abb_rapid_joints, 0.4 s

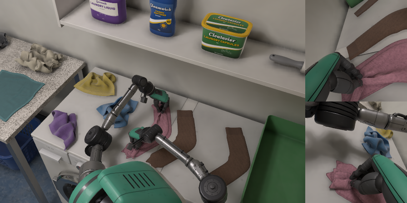R joints 125 -14 -93 73 101 -51 9, 425 309 870, 0 0 -100, 18 98 0, 0, tips 15 42 124, 22 52 126, 3 51 125, -13 49 122, -28 51 110. L joints 88 48 -34 62 82 -88 -42, 673 370 872, 1 -1 -100, -69 72 -1, 0, tips 16 -39 125, 22 -52 126, 5 -49 125, -13 -49 122, -28 -51 110. Torso joints 101. Base. Camera -160 -311 2066, 52 46 -72, 67 -74 0
T_ROB_R: MoveAbsJ [124.6,-13.9,-93.0,73.1,100.9,-51.2,8.8], vmax, fine, tool0;
T_ROB_R: g_MoveTo 0.0;
T_ROB_R: Set_thumb [14.7,41.8,124.3];
T_ROB_R: Set_index [22.2,52.3,126.3];
T_ROB_R: Set_middle [3.2,50.8,124.5];
T_ROB_R: Set_ring [-12.5,48.7,121.8];
T_ROB_R: Set_little [-28.2,50.6,109.6];
T_ROB_L: MoveAbsJ [87.5,47.7,-33.9,61.7,82.4,-87.9,-42.0], vmax, fine, tool0;
T_ROB_L: g_MoveTo 0.0;
T_ROB_L: Set_thumb [15.8,-38.8,125.0];
T_ROB_L: Set_index [22.0,-52.0,126.1];
T_ROB_L: Set_middle [4.6,-48.9,125.3];
T_ROB_L: Set_ring [-12.9,-48.7,121.9];
T_ROB_L: Set_little [-27.8,-50.6,109.6];
Set_torso [101.1];
Set_base [0.0,0.0,0.0];

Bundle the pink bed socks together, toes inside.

T_ROB_R: MoveAbsJ [124.6,-13.8,-93.0,73.1,100.9,-51.1,8.9], vmax, fine, tool0;
T_ROB_R: g_MoveTo 51.7;
T_ROB_R: Set_thumb [14.8,12.3,124.5];
T_ROB_R: Set_index [20.8,79.0,125.3];
T_ROB_R: Set_middle [4.3,78.1,125.1];
T_ROB_R: Set_ring [-12.2,77.0,121.6];
T_ROB_R: Set_little [-28.9,78.1,109.8];
T_ROB_L: g_MoveTo 50.0;
T_ROB_L: Set_thumb [15.0,-12.6,124.3];
T_ROB_L: Set_index [20.8,-78.3,125.1];
T_ROB_L: Set_middle [4.3,-76.9,125.0];
T_ROB_L: Set_ring [-12.6,-78.2,121.9];
T_ROB_L: Set_little [-27.7,-79.5,109.2];
Set_base [0.1,-0.1,0.0];
